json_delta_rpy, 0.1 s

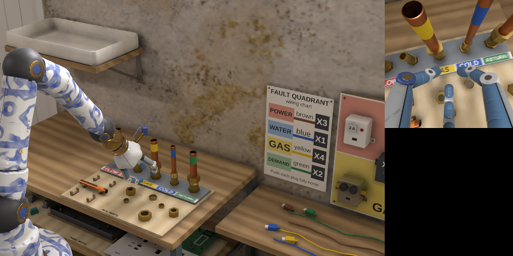R 562 -15 78, 58 -9 -81, -58 -74 -33, 34, tips 0 -25 147, 22 13 147, -21 13 147. Base. Camera -629 -1033 994, 74 51 -44, 56 -83 -2

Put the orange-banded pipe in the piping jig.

{"arm": {"position": {"x": -4.9, "y": 11.1, "z": -0.3}, "rotation": {"roll": 2.0, "pitch": 3.2, "yaw": -3.3}}}
